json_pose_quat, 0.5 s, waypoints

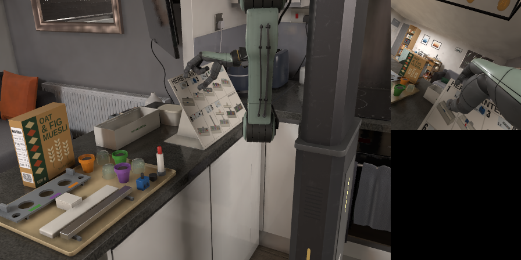R 427 -208 260, 54 37 -76, 76 18 63, 31, tips 19 22 149, 19 91 150, 8 52 90, -13 48 80. Base. Camera -299 975 603, 49 -79 -37, -86 -51 -4
{"arm": {"position": [0.427, -0.208, 0.260], "rotation": [0.119, 0.549, 0.760, 0.327], "gripper": 0.031, "thumb": [0.019, 0.022, 0.149], "index": [0.019, 0.091, 0.150], "middle": [0.008, 0.052, 0.090], "ring": [-0.013, 0.048, 0.080]}, "base": [0.000, 0.000, 0.000]}

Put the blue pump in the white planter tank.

{"arm": {"position": [0.439, -0.054, 0.237], "rotation": [0.185, 0.317, 0.898, 0.242], "middle": [0.008, 0.053, 0.090], "ring": [-0.014, 0.049, 0.080]}}
